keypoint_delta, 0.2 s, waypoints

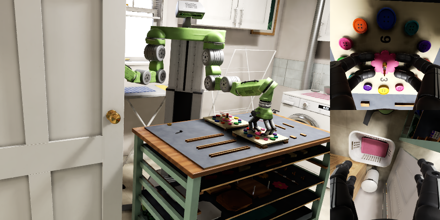R -296 442 1591, 0 100 0, 72 0 -69, 126, tips 18 -74 147, 18 74 147, -18 74 147, -18 -74 147. L 526 487 1358, 0 100 0, -52 0 85, 37, tips 18 27 130, 18 -26 130, -18 -26 130, -18 26 130. Base. Camera 522, 2 27 96, 100 -6 0

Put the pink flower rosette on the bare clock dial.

R500500500500500500500500500t500500500i500500500m500500500r500500500 L500500500498500504502500496t500503500i500497500m500497500r500502500 B500500500
